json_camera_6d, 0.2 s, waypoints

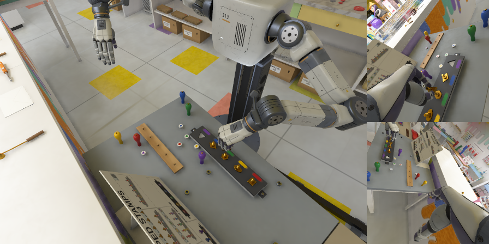R -300 -295 942, 5 63 77, 7 77 -63, 96, tips 15 -12 123, 21 106 124, 4 106 125, -13 107 122, -28 104 102. L 159 83 811, 1 64 77, 100 -4 2, 3, tips 15 -33 124, 16 -58 126, 6 -44 67, -10 -41 60, -21 -41 54. Base. Camera 1638, -5 -63 -77
{"right": {"position": [-0.300, -0.295, 0.942], "rotation": [0.996, -0.089, 0.009, 0.074, 0.769, -0.635], "gripper": 0.096, "thumb": [0.015, -0.012, 0.123], "index": [0.021, 0.106, 0.124], "middle": [0.004, 0.106, 0.125], "ring": [-0.013, 0.107, 0.122], "little": [-0.028, 0.104, 0.102]}, "left": {"position": [0.159, 0.083, 0.811], "rotation": [-0.045, -0.768, 0.639, 0.999, -0.042, 0.019], "gripper": 0.003, "thumb": [0.015, -0.033, 0.124], "index": [0.016, -0.058, 0.126], "middle": [0.006, -0.044, 0.067], "ring": [-0.010, -0.041, 0.060], "little": [-0.021, -0.041, 0.054]}, "base": [0.000, 0.000, 0.000]}

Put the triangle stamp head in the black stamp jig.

{"right": {"position": [-0.300, -0.295, 0.942], "rotation": [0.996, -0.089, 0.009, 0.074, 0.768, -0.636], "gripper": 0.096, "thumb": [0.015, -0.012, 0.123], "index": [0.021, 0.106, 0.124], "middle": [0.004, 0.106, 0.125], "ring": [-0.013, 0.107, 0.122], "little": [-0.028, 0.104, 0.102]}, "left": {"position": [0.123, 0.052, 0.839], "rotation": [-0.081, -0.765, 0.639, 0.997, -0.071, 0.042], "gripper": 0.000, "thumb": [0.016, -0.041, 0.122], "index": [0.017, -0.050, 0.124], "middle": [0.006, -0.044, 0.067], "ring": [-0.010, -0.041, 0.060], "little": [-0.021, -0.040, 0.054]}, "base": [0.000, 0.000, 0.000]}
